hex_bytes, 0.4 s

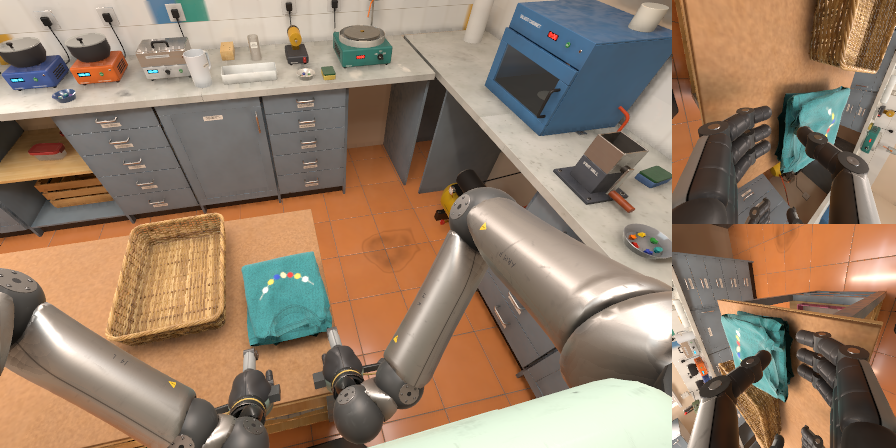R -5 716 243, -17 72 67, 18 69 -70, 29, tips 0 -24 145, 23 22 147, 0 23 147, -23 23 147. L -172 716 197, -16 73 66, -18 -68 71, 29, tips 0 24 145, 23 -23 147, 0 -23 146, -23 -22 147. Base. Camera 822, 0 76 65, 100 0 0

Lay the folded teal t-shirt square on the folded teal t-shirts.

88E7A67287A08067F78008007428028008B28028008B58028008BC80288885A72884F7F67F57EF8008B880280074A80180074D80280074B802800800800
